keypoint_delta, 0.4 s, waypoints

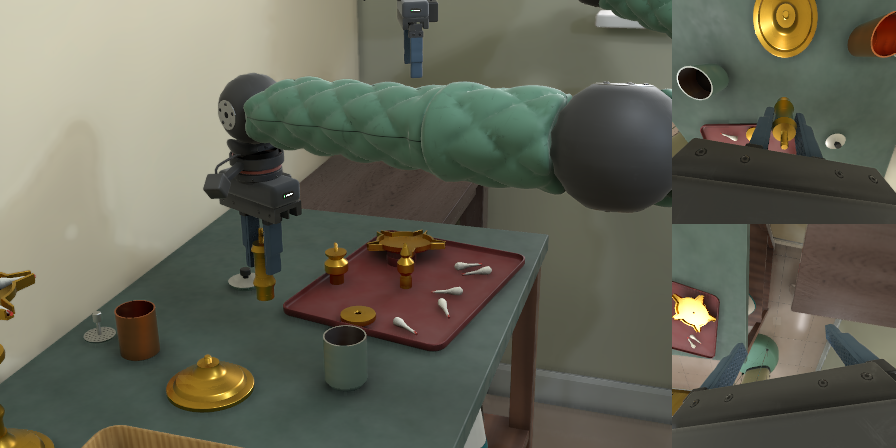R 129 378 1718, 0 100 0, -3 0 100, 110. L -115 508 1141, -1 100 0, -71 0 70, 28. Camera 1457, -1 37 93, 100 4 0

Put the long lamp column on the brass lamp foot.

R500500500500500500500500500 L468503449513499467486499533
